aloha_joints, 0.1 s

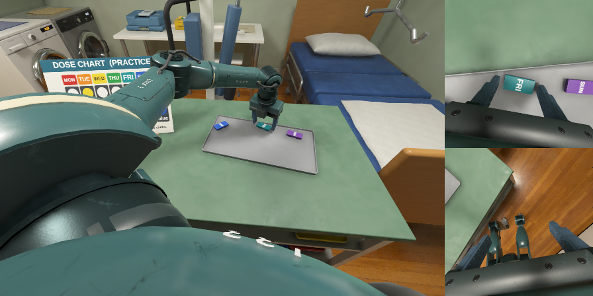R joints 134 45 -104 109 -56 97 -118, 376 -180 345, 0 0 -100, 0 -100 0, 110. L joints 81 42 -97 64 -97 66 35, 610 342 30, 21 4 -98, 20 -98 1, 71. Torso joints 371. Base. Head 45 47. Camera 86 56 499, 48 48 -73, 71 -71 0
[1.418, 0.740, -1.686, 1.110, -1.697, 1.147, 0.617, 0.65, 2.338, 0.783, -1.820, 1.895, -0.970, 1.696, -2.060, 1.00, 0.371, 0.000, 0.000, 0.000, 0.783, 0.818]

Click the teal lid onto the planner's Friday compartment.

[1.406, 0.729, -1.685, 1.090, -1.697, 1.135, 0.609, 0.57, 2.338, 0.783, -1.820, 1.895, -0.970, 1.696, -2.061, 1.00, 0.371, 0.000, 0.000, 0.000, 0.783, 0.818]
